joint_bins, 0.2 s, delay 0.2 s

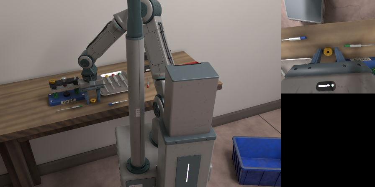R joints -11 26 45 121 -27 44 61, 336 311 14, 0 -1 -100, -22 98 -1, 44. Torso joints 350. Base. Camera -820 242 808, 82 -12 -56, -15 -99 -1

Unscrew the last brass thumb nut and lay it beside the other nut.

133 113 132 119 148 145 133 102 128 128 128 128
